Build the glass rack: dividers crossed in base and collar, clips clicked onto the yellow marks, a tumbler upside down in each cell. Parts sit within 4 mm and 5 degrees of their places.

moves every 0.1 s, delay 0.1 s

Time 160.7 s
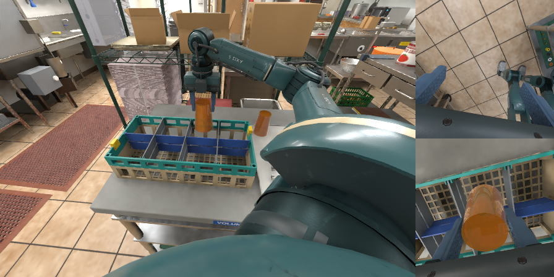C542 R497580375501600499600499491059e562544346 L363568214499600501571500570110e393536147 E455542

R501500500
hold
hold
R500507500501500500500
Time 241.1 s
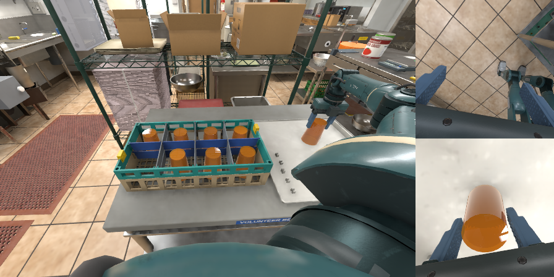C542 R622610389500600500599500490059e602545318 L363568242500600501584500555110e379536170 E467542

R500500500500500500495
hold
R500500500500500500495
R500500500500500500504
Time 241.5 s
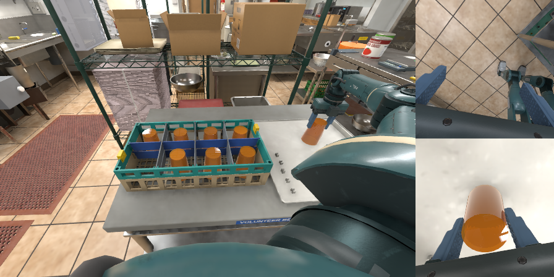C542 R622610389500600500599500490058e602545318 L363568242500600501584500555110e379536170 E467542

hold
hold
R500493500
R500484500
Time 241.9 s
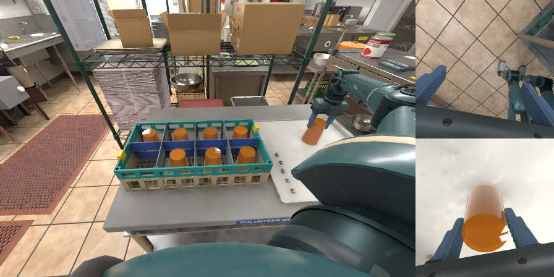C542 R622610389500600500599500490058e602545318 L363568242500600501584500555110e379536170 E467542

R499472499
R496463499
R490456497
R482454495
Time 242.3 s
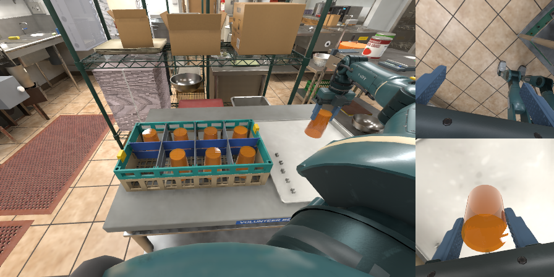C542 R621597389500600500599500490058e603542316 L363568242500600501584500555110e379536170 E467542

R472457492
R463465490
R456476488
R450483487
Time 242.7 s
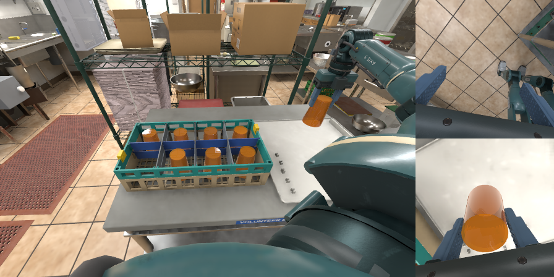C542 R608580385501600500599499490058e607539312 L363568242500600501584500555110e379536170 E467542

R449489486
R449492486
R447494486
R447494486
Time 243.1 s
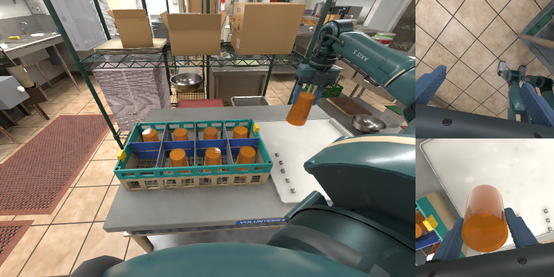C542 R586575379501600500599499490058e608539310 L363568242500600501584500555110e379536170 E467542

R447494486
R448493486
R448493486
R449493487e484499518
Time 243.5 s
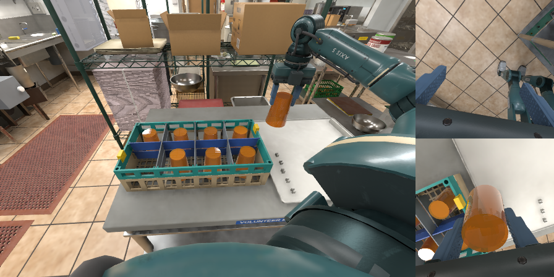C542 R563572373501600500599499490058e605540314 L363568242500600501584500555110e379536170 E467542

R447493486e481498520 Le501497499
R447493486e478498521 Le501499499
R449493486
R449492486
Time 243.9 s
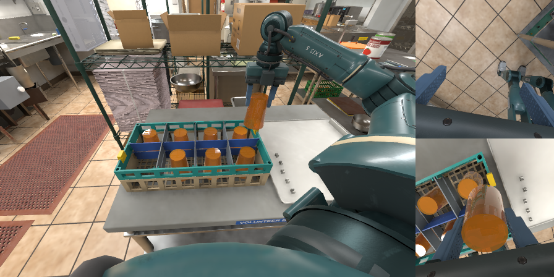C542 R540570367501600500599499490058e597540322 L363569242500600501584500555110e379536170 E467542

R448493486
R449493486e466494520
R448492486e467484517
R449492486e465477515
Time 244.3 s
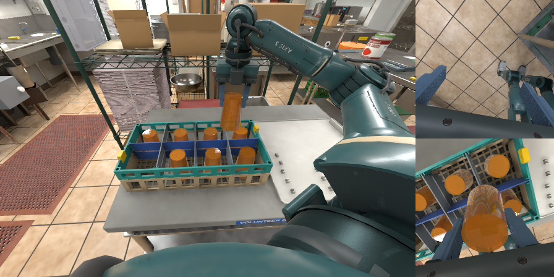C542 R518566360501600500599499490058e584539332 L363569242500600501584500555110e379536170 E467542

R449492486e464479513
R448493485e461479511
R448493486e457480509
R449492486e456485507
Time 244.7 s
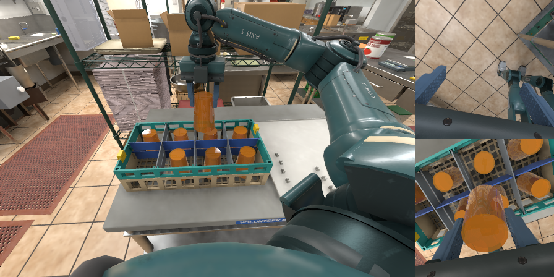C542 R495563354501600500599499490058e567529338 L363568242500600501584500555110e379535170 E467542

R448492485499499500500e453489505
R450494486e452492502
R449494486e453491498
R449495486e452492495
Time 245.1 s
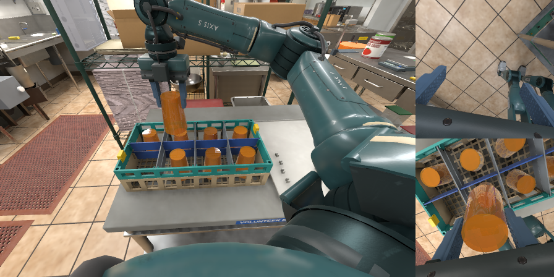C542 R473560348502600499600498490058e547523340 L363568242500600501584500555110e379536170 E467542

R450501486
R453510487
R461521489
R471529492
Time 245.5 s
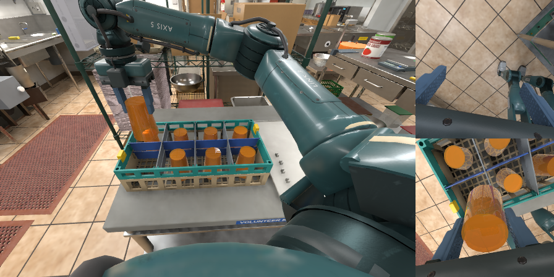C542 R452562342502600499600498490058e526522337 L363568242500600501584500555110e379536170 E467542

R481535496
R490537498
R496530499
R499520499
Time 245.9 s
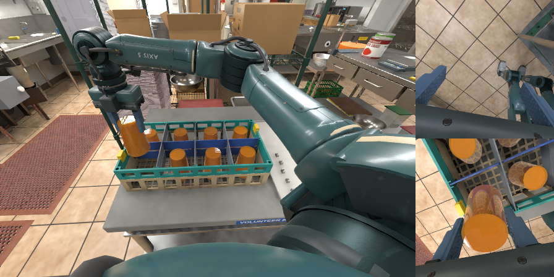C542 R444577340501600499600499490058e518528335 L363568242500600501584500555110e379536170 E467542

R500509500
hold
hold
hold
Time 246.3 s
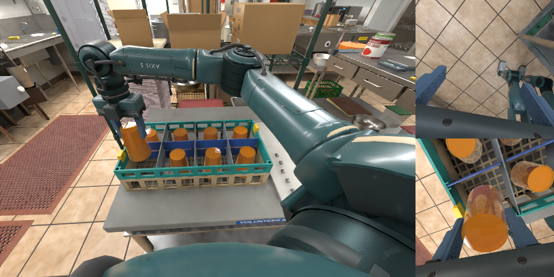C542 R444581340501600499600499490058e518531336 L363568242500600501584500555110e379536170 E467542

R501507499
R501516499501500501500
R501529499
R501538498501500501500
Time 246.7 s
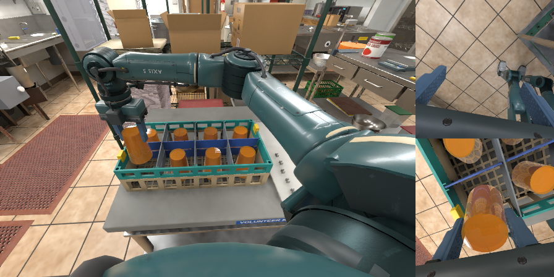C542 R445586339500600500600500490058e519533336 L363568242500600501584500555110e379536170 E467542

R501543499
R501543500
R500536501
R500526500
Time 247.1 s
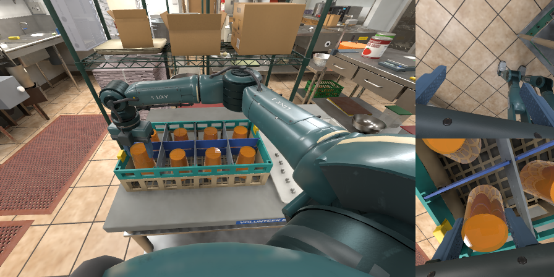C542 R445604339500600500600500490058e520541337 L363568242500600501584500555110e379536170 E467542

R500517500501500500500
R500511500
R500506500
R500502500500500500513
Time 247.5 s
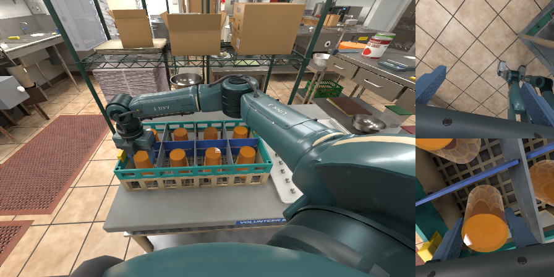C542 R445611339500600501600501490058e519546337 L363568242500600501584500555110e379536170 E467542

hold
hold
hold
hold
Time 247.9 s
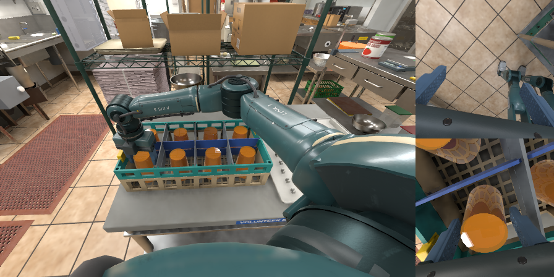C542 R445611339500600501600500490071e519546336 L363568242500600501584500555110e379536170 E467542

hold
R500493500
R500484500
R500473500
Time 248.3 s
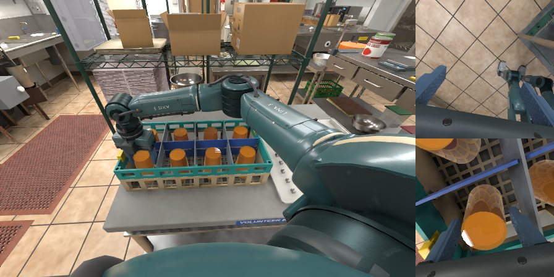C542 R445609339500600501600501490071e520545337 L363568242500600501584500555110e379536170 E467542

R501465500
R503459500
R507459499
R515466499
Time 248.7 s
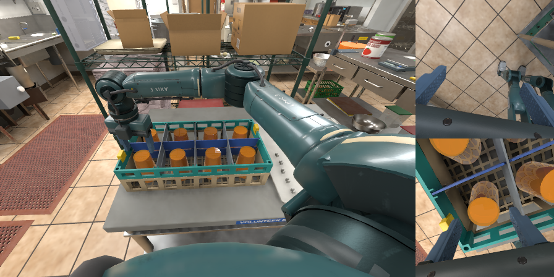C542 R446594339499600501600501490071e521539337 L363568242500600501584500555110e379536170 E467542

R525475500
R537486501
R546494500
R550498500
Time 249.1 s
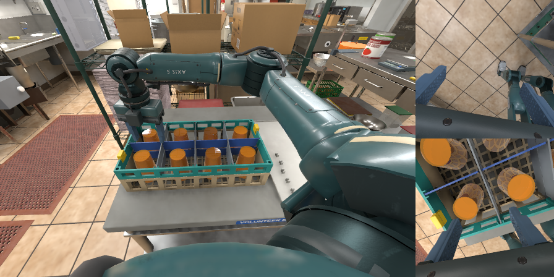C542 R459584339499600502600501490071e531533340 L363568242500600501584500555110e379536170 E467542

R551499500
R553500500
R553500500e553500494
R554500501e552500490
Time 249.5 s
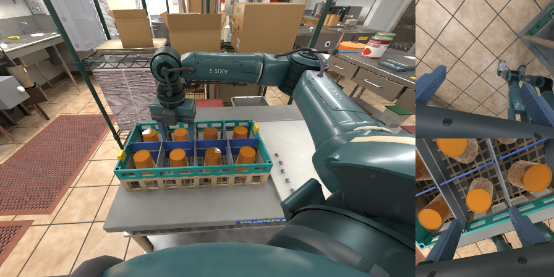C542 R481584339499600501600501490071e554534341 L363568242500600501584500555110e379536170 E467542

R553499501e552501486
R547499500
R539500500
R529499500
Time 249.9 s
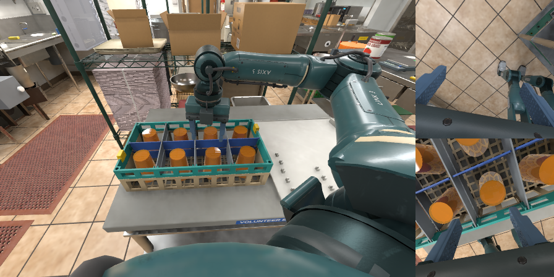C542 R503583339499600501600501490071e576534335 L363568242500600501584500555110e379536170 E467542

R519500500
R509500500
hold
hold
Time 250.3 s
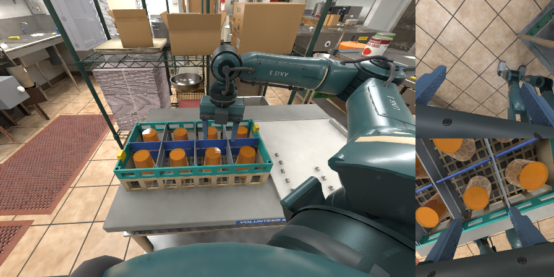C542 R510583339499600501600501490071e584535331 L363568242500600501584500555110e379536170 E467542

hold
hold
hold
hold
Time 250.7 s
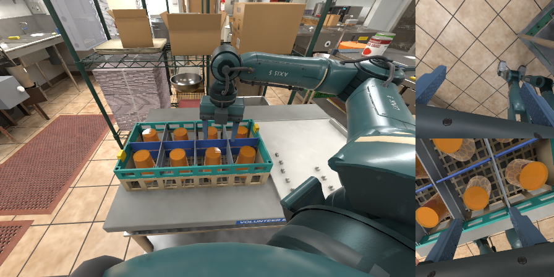C542 R510583339500600501600501490071e584535331 L363568242500600501584500555110e379536170 E467542

hold
hold
hold
hold
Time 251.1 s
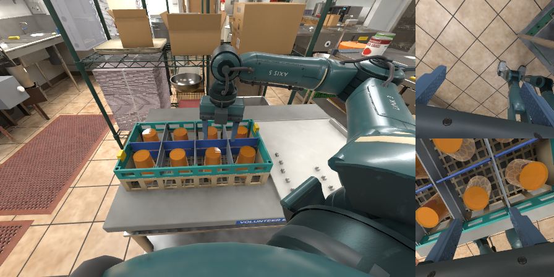C542 R510583339500600501600501490071e584535331 L363568242500600501584500555110e379536170 E467542

hold
hold
hold
hold
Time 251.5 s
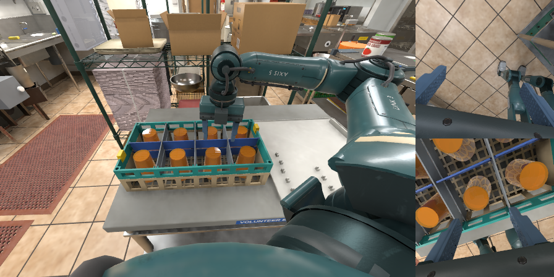C542 R510583339500600501600501490071e584535331 L363568242500600501584500555110e379536170 E467542

done
